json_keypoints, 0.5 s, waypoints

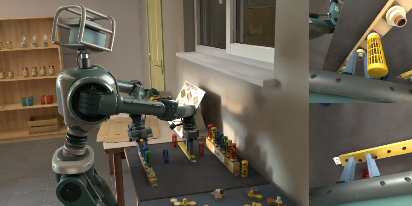R 500 77 29, -1 0 -100, -1 100 0, 27. L 268 62 47, 11 -32 -94, 94 34 -1, 19. Base. Camera 92 -1508 670, 15 96 -23, 99 -16 -5
{"right": {"points": [500.3, 77.6, 149.4, 500.0, 53.8, 29.4, 499.3, 101.2, 29.4]}, "left": {"points": [254.5, 101.0, 159.9, 286.0, 68.7, 47.0, 249.4, 55.5, 47.3]}, "base": [0.0, 0.0, 0.000]}

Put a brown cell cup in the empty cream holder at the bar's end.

{"right": {"points": [500.4, 77.5, 152.4, 500.0, 63.2, 32.4, 499.6, 91.6, 32.4]}, "left": {"points": [255.0, 101.0, 159.6, 290.7, 70.0, 46.8, 246.1, 53.8, 47.1]}, "base": [-0.2, -0.1, 0.000]}
